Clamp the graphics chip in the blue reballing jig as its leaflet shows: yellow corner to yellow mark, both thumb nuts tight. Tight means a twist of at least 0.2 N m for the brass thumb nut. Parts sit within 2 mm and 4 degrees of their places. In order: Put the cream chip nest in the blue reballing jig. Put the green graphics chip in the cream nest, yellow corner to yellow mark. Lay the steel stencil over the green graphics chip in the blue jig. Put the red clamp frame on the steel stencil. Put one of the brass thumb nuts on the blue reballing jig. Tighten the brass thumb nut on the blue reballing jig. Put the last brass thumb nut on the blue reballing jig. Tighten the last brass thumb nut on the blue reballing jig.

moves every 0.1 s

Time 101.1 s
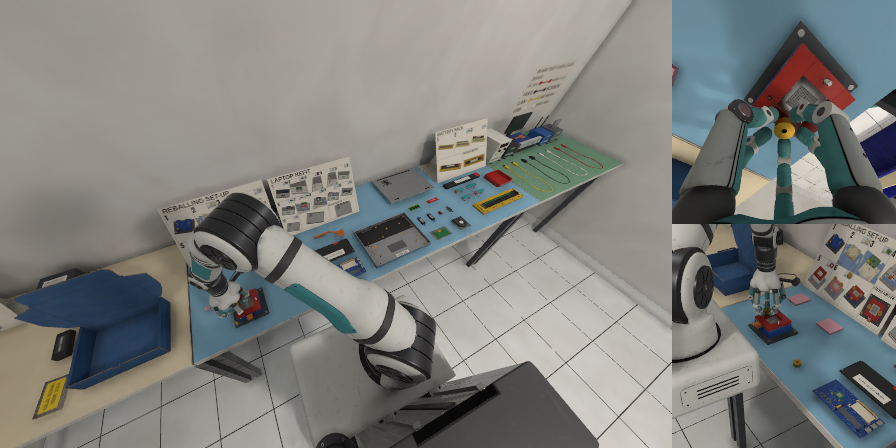C550 R404716326501600500530500405033t500476646i523492646m514520646r486520647l477492646e462573303

R501499500500450500500
R502499500500458500500
R502498500500468500500
R501498500500483500500
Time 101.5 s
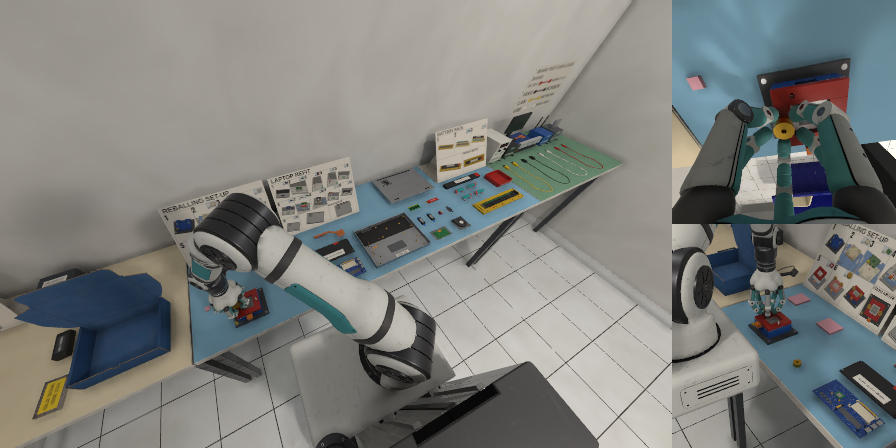C550 R404716327501600500581500442033t500476646i523492646m514520646r486520647l477492646e462573303

R501499499500495500500
hold
hold
R501499500500502501500t500501500i499501500m500499500r501498499
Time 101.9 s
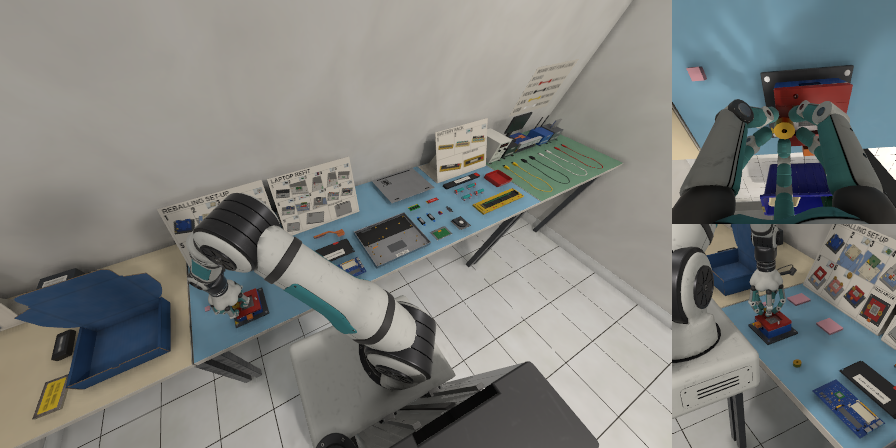C550 R404716326501600500584500446033t500476646i523492646m514520646r486520647l477492646e462573303

R501498501500505501500t500504500i496502500m498496500r503495499l504501500
R501498500500511500500r503496500
R501499499500518500500t500504500i495501500m497496500r502497500
R501499499500532500500t500504500i495501500m497496500r503496500l504502500
